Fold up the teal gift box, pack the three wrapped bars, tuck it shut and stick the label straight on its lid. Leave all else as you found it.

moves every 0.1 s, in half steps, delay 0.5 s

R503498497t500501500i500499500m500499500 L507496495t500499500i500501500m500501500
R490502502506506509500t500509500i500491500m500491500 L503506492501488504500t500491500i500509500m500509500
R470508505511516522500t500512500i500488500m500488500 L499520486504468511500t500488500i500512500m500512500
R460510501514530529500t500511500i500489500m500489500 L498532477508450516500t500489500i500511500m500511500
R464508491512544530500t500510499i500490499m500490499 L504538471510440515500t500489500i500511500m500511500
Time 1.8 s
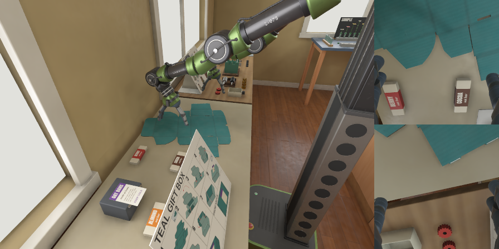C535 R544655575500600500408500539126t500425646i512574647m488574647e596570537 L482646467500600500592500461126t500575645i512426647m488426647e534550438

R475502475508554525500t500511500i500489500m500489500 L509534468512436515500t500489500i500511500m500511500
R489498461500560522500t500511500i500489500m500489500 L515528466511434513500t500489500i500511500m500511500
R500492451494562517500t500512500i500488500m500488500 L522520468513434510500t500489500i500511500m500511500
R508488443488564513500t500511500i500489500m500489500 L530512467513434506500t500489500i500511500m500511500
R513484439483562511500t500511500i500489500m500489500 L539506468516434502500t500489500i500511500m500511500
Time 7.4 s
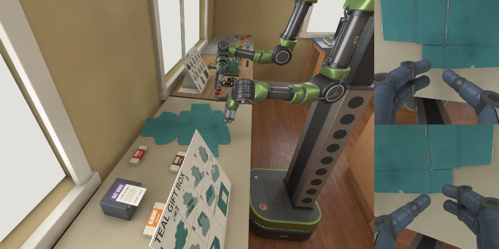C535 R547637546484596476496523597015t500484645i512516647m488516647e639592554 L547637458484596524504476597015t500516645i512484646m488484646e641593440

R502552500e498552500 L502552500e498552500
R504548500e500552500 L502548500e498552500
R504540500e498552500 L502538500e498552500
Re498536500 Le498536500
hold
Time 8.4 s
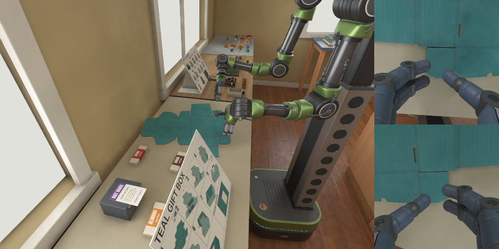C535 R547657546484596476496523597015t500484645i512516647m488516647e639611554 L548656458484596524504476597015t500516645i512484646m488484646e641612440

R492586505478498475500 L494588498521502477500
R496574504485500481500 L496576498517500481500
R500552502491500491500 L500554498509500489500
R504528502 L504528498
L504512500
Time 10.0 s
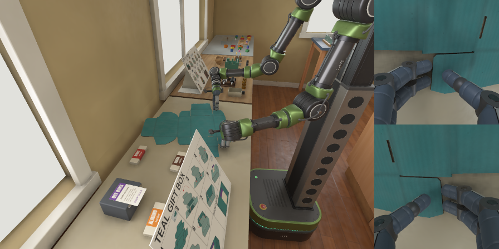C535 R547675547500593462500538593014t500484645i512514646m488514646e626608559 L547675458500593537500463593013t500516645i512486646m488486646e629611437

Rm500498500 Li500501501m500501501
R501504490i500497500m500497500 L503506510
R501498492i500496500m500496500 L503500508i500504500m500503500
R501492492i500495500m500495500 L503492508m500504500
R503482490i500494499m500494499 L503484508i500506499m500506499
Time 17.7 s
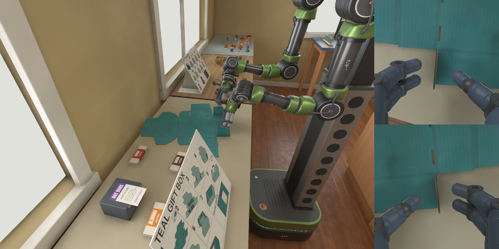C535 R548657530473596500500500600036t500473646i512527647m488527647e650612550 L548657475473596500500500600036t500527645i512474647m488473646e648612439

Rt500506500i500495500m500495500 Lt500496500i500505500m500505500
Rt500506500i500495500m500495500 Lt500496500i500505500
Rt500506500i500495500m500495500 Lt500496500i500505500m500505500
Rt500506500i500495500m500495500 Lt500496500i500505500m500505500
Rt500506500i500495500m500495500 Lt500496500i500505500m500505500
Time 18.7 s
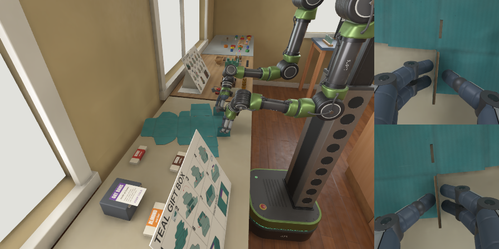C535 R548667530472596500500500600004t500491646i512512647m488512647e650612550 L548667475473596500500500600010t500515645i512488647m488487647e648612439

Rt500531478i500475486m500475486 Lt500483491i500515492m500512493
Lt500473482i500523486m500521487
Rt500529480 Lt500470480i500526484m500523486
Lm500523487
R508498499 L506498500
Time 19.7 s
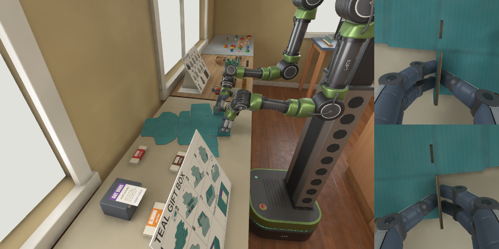C535 R548667530472596500500500600000t500496644i512509646m488509646e650612550 L548667475473596500500500600000t500508644i512495646m488494645e648612439

R576500499500506500500 L564498500502506500500
R582500499500506500500 L570500501500508500500
R582498499500506500500 L570500501500508500500
R580498499500506500500 L568500502500508500500
R574498499500506500500 L562500500
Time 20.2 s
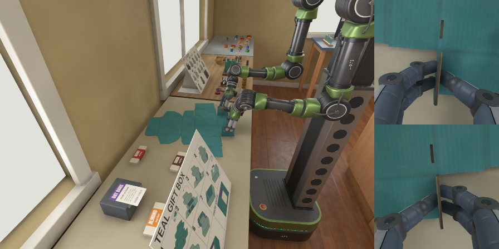C535 R556667530473596501502500600000t500496644i512509646m488509646e657612550 L555667475473596500501500600000t500508644i512495646m488494645e653612438

R566500500500506500500i500474486m500475486 L556500500500506500500
R552500499 L544500499
R538500500 L532498500
R522500499498502500500 L518500501502502500500
R510498499 L508500501
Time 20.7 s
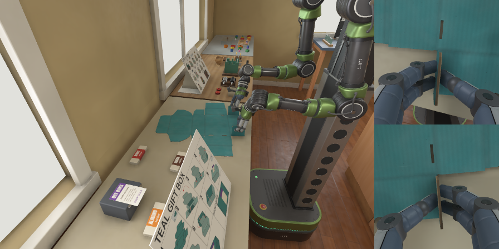C535 R573667530473596502507500600000t500496644i512509646m488509646e674610551 L569667475473596502507500600000t500508644i512495646m488494645e665610434

hold
R502500500500500500500
hold
hold
hold
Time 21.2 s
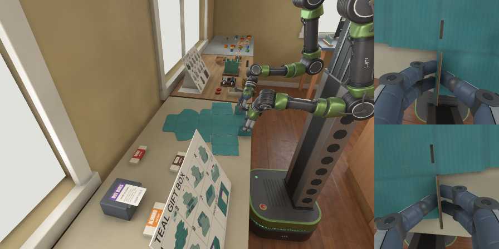C535 R582667530473596503509500600000t500496644i512509646m488509646e685607552 L577667475472596502509500600000t500508644i512495646m488494645e673607431

Rt500528481i500474485 Lt500472482i500527484
R500500500
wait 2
Rt500526483i500476487m500477487 Lt500475484i500524486m500521489
R500498498t500512493i500489495m500489495 Lt500488494i500512495m500510496
Rt500499500i500501500m500500501 Lt500501500i500499500m500499500
Rt500498500i500502500m500502500 Lt500502500i500498500m500498500
R500500500t500498500i500503500m500503500 Lt500502500i500497500m500497500
Rt500497499i500503499m500504499 Lt500503500i500497500m500497500
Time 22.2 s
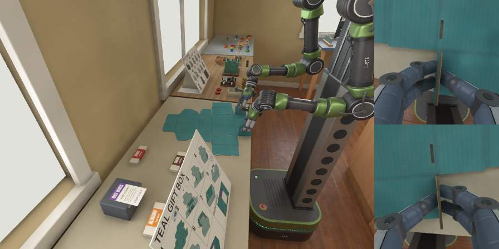C535 R582667530473596503510500600000t500496644i512509646m488509646e685607552 L577667475473596503509500600000t500508644i512495646m488494645e673607431

Rt500492500i500506500m500506500 Lt500506500i500492500m500494500
Ri500504500m500504500 Lt500505501
Rt500494501i500502501m500502501 Lt500503501m500495501
hold
hold
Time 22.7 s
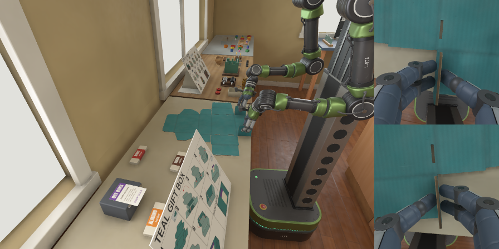C535 R582667530473596503510500600003t500492645i512512646m488512646e685607552 L577667475473596503509500600002t500511644i512492647m488492646e673607431

Rm500499500
hold
R502486500 L502486500
R500466500t500499500 L502466500
R494448502498500500500 L494448498502500498500
R482438507496500498500 L482438495504502496500
R453446519488498495500 L449446489509502491500
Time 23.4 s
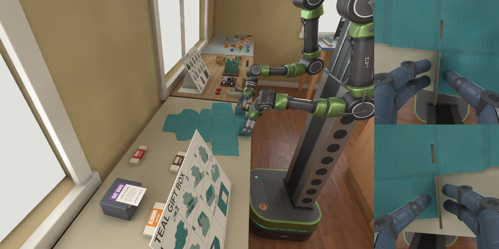C535 R582667530473596503510500600015t500484645i512516647m488516647e685607552 L577667475473596503509500600014t500516645i512484647m488485647e673607431

R422462533479496489500 L417462481517504487500
R397478545473494486500 L390478475523504482500
R385486552471494484500 L378486472527506480500
R383492552471494484500 L376490472527506478500
R385496552471496486500 L378496470525506478500
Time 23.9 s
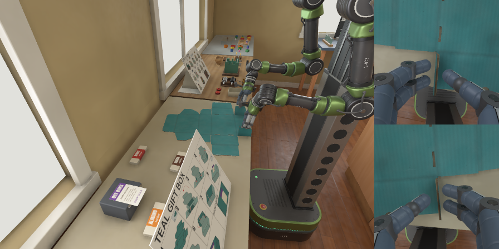C535 R581658530473596501509502600015t500483645i512516647m488515647e684607552 L576658475474596505510498599014t500516645i512484647m488485647e672607432

R389506551473496486500 L382506470523504480500
R393516551477498485500 L386518469521502481500
R399532549481498485500 L392532471517500483500
R407544546485498487500 L400544472513500483500
R432554534489500491500 L427552481509500489500
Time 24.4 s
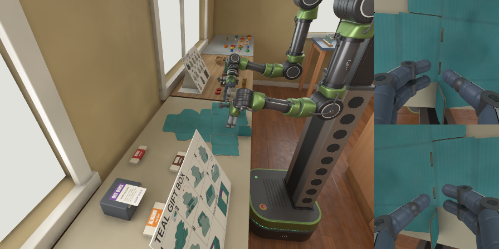C535 R558654539484597480507521598015t500483645i512516647m488515647e656612549 L552655470488597523512479597014t500516645i512484647m488485647e646612440

R461556521494500494500 L459556489504500494500
R488544507 L488544495
hold
hold
hold
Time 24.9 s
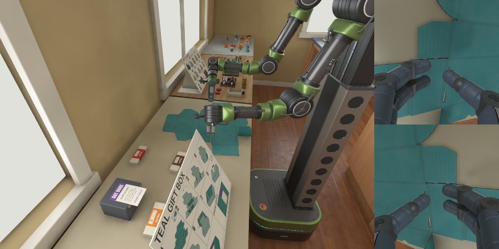C535 R538659549494594465508535593015t500483645i512516647m488515647e625608559 L530660465501593536510465593014t500516645i512484647m488485647e614608437

hold
hold
L500500500
hold
R504512500 L502512500
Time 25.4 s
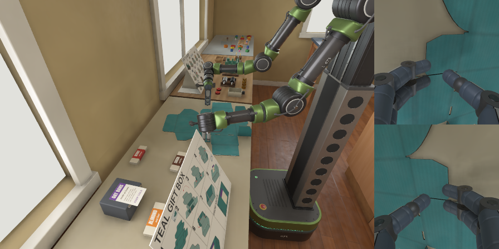C535 R533667551496593462509538592015t500483645i512516647m488515647e617604562 L525667463504593537509463592014t500516645i512484647m488485647e605604436

R504532500 L504532502
R502544502 L504544502
R502542502 L502542500
R502528502 L502526500
L502512500
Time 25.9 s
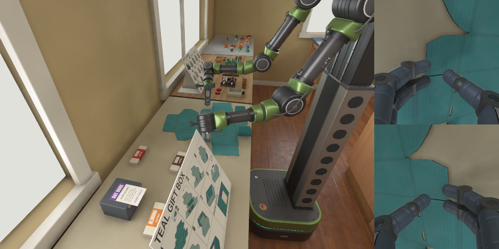C535 R532668551496593463509538592015t500483645i512516647m488515647e617604562 L524668463504593537509463592014t500516645i512484647m488485647e605604436

R502504496m500501500 L504504504m500499500
R501504490 L505504508
R501502484 L505504514m500498501
R501502480i500502501m500503501 L505504520i500498501m500497501
R501502480i500503501 L505504520
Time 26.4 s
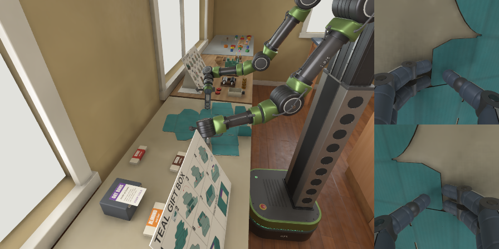C535 R532675552497593462508538592014t500483645i512514646m488514646e614603563 L524675463504593537509463592013t500516645i512485646m488486646e603603435

R501504482 L505504518i500498501
hold
Ri500498500 L505508512i500502500
R503504490i500496500m500496500 L505504510i500504500m500503500
R503498490 L505498510m500504500
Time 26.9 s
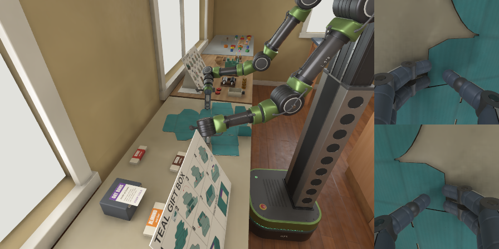C535 R532675550496593463509537592016t500483645i512516646m488516646e614603562 L524675465503593537509463593015t500516645i512484646m488484646e603603436

R503490490i500495500m500495500 L505490510i500506500m500505500
R503482490i500493499m500493499 L505482510i500507499m500507499
R503472488i500492498m500492498 L505472512i500508498
R503460484i500490497m500490497 L505462516i500510497m500510497
R502456476i500489497m500489497 L508458524i500512497m500511497
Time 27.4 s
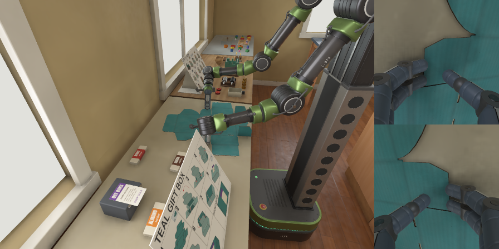C535 R532674549496593464509536593020t500483645i512520647m488520647e614603562 L525674466503593536509464593019t500516645i512480647m488480647e603603437

R502458468i500487496m500487496 L508458532i500513496m500513496
R502466462i500486496m500486496 L508464538i500514496m500514496
R501474458i500485495m500485495 L509474542i500515495m500515495
R502486462i500486495m500485496 L508486538i500515495m500515496
R502500470i500489497 L508500530i500512496m500512497
